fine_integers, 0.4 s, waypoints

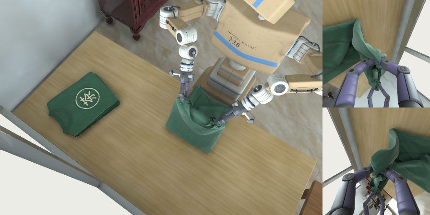R 575 -100 1023, 62 38 -69, -74 0 -67, 1, tips 0 -11 144, 0 7 144. L 576 99 1021, 62 -38 -69, 74 0 67, 1, tips 0 11 144, 0 -7 144. Base. Camera 1062 93 2117, -33 -22 -92, -57 82 1
57517,-10047,102253,-17762,15355,-3146,146,0,-1073,14412,0,734,14375,57563,9924,102131,17807,15347,3110,93,0,1076,14430,0,-677,14420,0,0,0

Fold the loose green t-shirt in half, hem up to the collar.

57600,-10038,102201,-17772,15361,-3140,0,0,892,13338,0,-1997,12760,57629,9912,102111,17809,15341,3109,0,0,-861,13413,0,2184,12684,-5001,3,-16
